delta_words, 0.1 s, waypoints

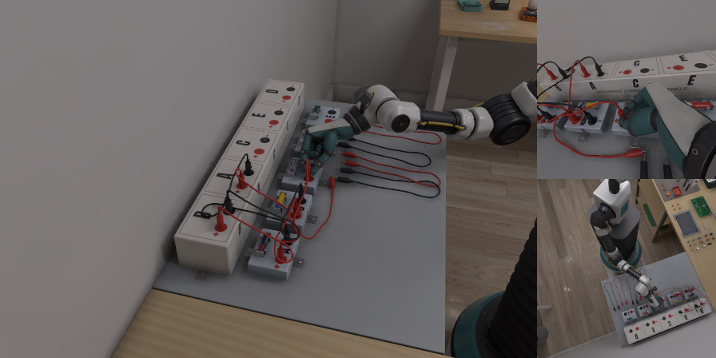R 85 703 911, -34 67 -66, -90 -4 43, 0, tips 16 38 124, 16 59 126, 7 45 63, -10 43 56, -22 42 51. Base. Camera 1576, -1 63 78, 100 2 0

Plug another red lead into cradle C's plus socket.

R right 2 down 4 cw 4t500523490i505474489m500500500r500500501l500500500 B500500500
